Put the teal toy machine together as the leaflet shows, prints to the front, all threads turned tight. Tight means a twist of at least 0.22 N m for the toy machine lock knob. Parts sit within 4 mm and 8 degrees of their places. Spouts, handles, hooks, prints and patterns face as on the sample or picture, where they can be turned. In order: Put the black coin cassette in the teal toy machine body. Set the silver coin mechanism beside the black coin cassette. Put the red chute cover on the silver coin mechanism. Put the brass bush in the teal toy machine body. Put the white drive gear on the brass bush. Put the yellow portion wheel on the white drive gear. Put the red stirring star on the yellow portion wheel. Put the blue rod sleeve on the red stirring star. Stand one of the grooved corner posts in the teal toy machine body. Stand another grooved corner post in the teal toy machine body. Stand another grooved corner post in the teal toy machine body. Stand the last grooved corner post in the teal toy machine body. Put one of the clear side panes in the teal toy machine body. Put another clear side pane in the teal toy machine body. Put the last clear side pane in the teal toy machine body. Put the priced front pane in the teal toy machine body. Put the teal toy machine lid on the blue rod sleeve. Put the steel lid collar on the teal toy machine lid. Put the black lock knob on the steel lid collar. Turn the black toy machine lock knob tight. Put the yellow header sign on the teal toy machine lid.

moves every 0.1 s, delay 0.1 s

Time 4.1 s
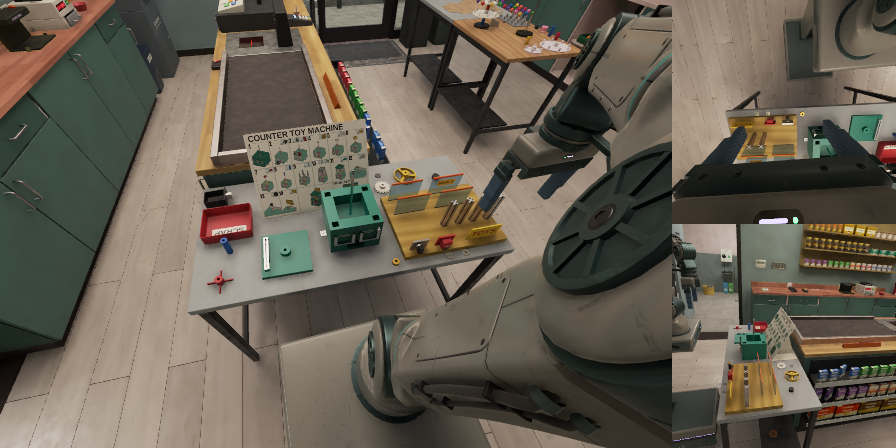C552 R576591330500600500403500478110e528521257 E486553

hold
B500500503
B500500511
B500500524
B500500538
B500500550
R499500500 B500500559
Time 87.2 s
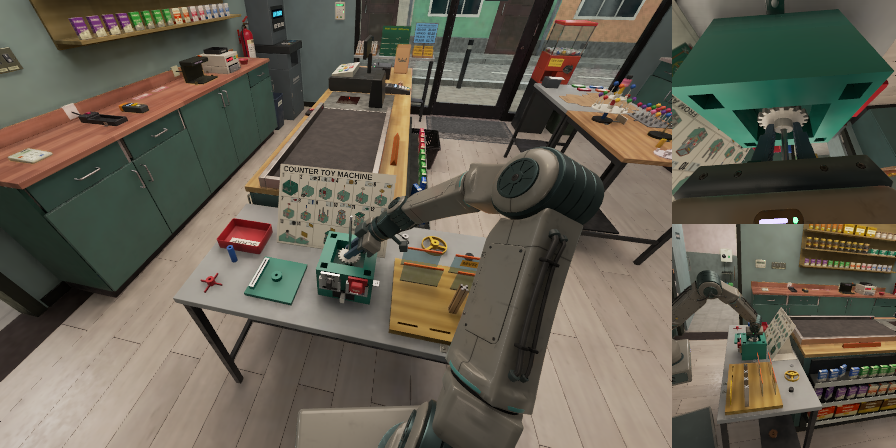C541 R506660393440579513479500402025e566555325 E499541

R500506500
hold
hold
hold
R500500500500500500511
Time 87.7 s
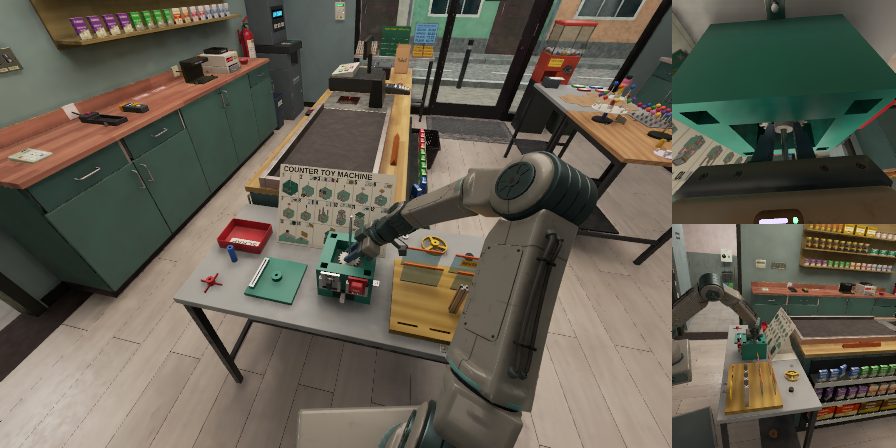C541 R506663393440579513479501402025e567556327 E499541

hold
hold
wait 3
R504495499
R509488498
R517480498
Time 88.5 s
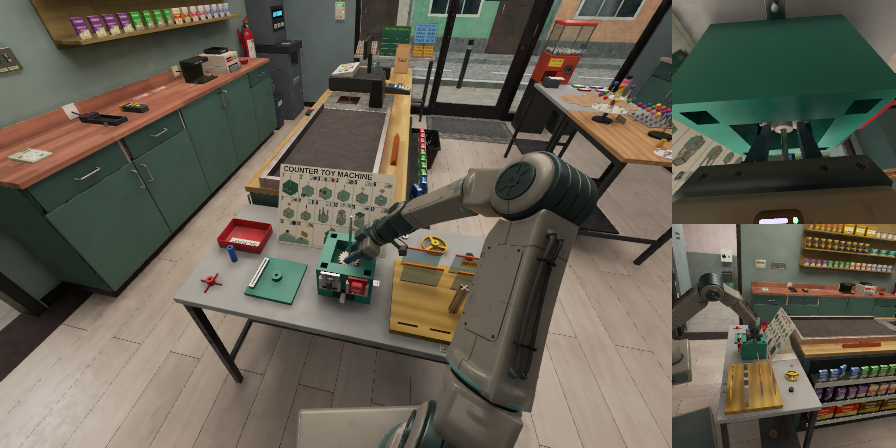C541 R507662393440579513479501402036e567556326 E499541

R524476500500501500500
R535477507500502500500
R543483515500503500514
R549492522499504500500
R549500525499505500500
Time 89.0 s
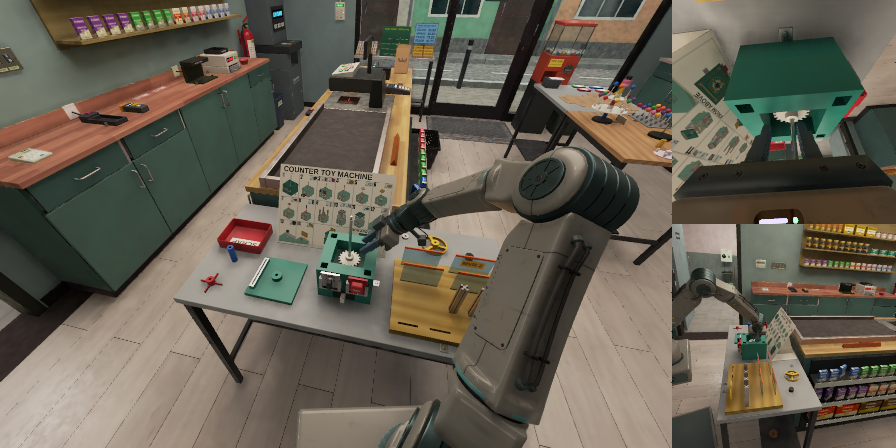C541 R521652395441579515476501403038e571551319 E499541

R549506527500506500500
R548508527500506500500
R548510527500505500500
R548511526500505500500
R547512526500505500500
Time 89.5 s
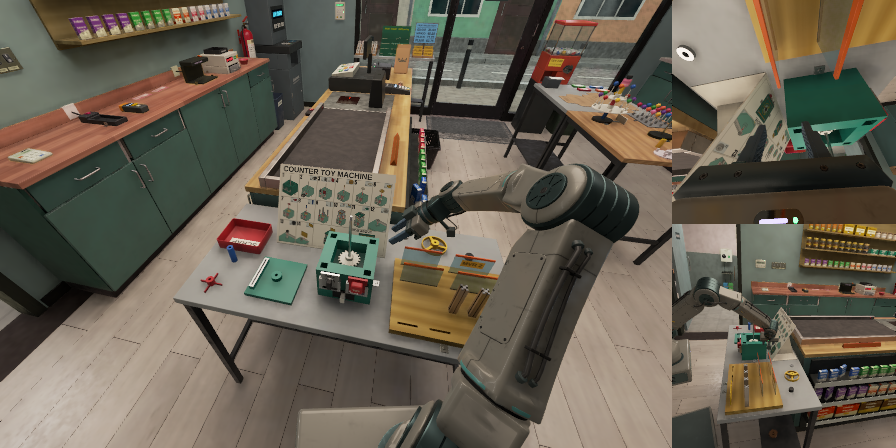C541 R546654408442579519468500405050e579560323 E499541

R547513525501506500500
R547516524501506500500
R548518523500506500500
R547519523500505500500
R545519523500505499500
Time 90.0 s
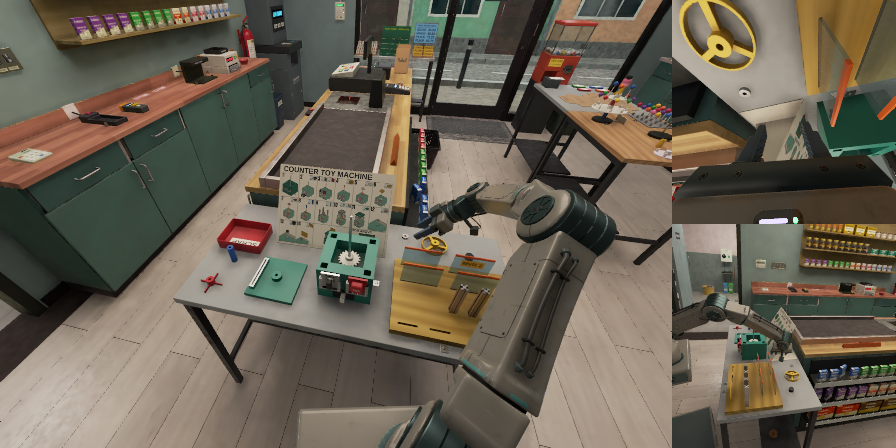C541 R570661420444579525459500409050e586575329 E499541

R539520520501504499500
R532520516501504500500
R523518511500503500500
R515514507500502500500
R507510504
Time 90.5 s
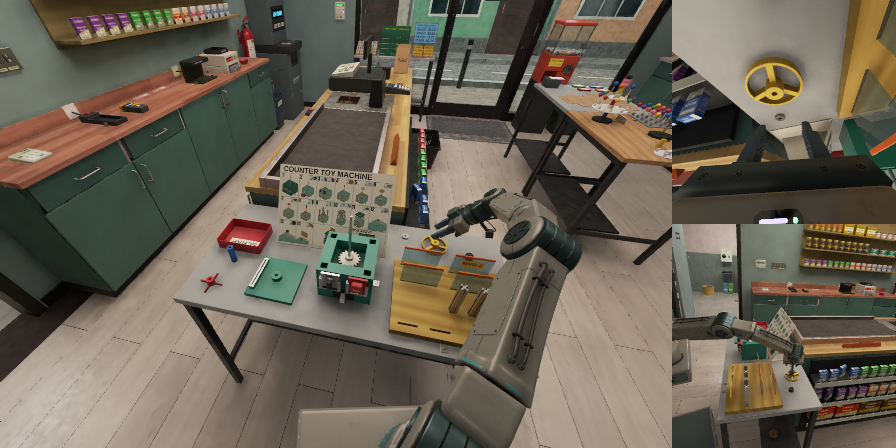C541 R589671429446579529453500412050e590594335 E499541

R502507501
hold
hold
hold
hold
